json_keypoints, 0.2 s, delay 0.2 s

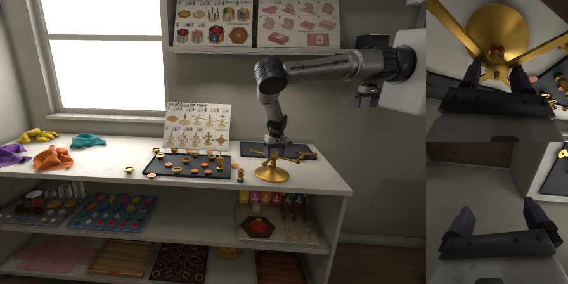R 453 -149 306, 0 0 -100, 1 100 0, 94. L 291 460 105, 0 0 -100, 1 100 0, 56. Base. Camera -707 966 570, 92 -19 -35, -19 -98 1
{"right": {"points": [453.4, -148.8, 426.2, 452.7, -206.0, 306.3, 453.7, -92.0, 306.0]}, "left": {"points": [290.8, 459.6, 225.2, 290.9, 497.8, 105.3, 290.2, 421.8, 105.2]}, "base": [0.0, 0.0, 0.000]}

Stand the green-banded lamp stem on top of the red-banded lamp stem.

{"right": {"points": [453.7, -148.6, 425.9, 453.0, -205.9, 306.0, 454.0, -91.9, 305.8]}, "left": {"points": [291.0, 459.6, 225.7, 291.0, 505.8, 105.8, 290.1, 413.7, 105.7]}, "base": [0.0, 0.1, 0.000]}
